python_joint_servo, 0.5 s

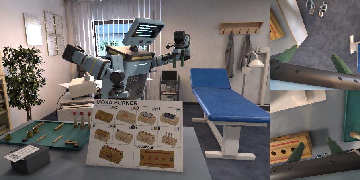R joints 22 112 -22 124 -80 65 85, 317 -466 141, 0 1 -100, -85 -52 0, 72. L joints 120 18 -69 91 105 -114 79, 428 61 374, 0 0 -100, 0 100 0, 110. Torso joints 479. Base. Camera 1073 -1268 512, -61 77 -21, 79 62 -1
right.servo_j([0.380, 1.951, -0.386, 2.162, -1.388, 1.128, 1.478])
right.gripper.move(0.072)
left.servo_j([2.100, 0.310, -1.200, 1.594, 1.835, -1.996, 1.385])
left.gripper.move(0.110)
torso.move(0.479)
base.move(0.000, 0.000, 0.000)

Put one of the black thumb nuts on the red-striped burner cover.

right.servo_j([0.677, 2.188, -0.950, 2.128, -1.248, 0.909, 1.065])
right.gripper.move(0.055)
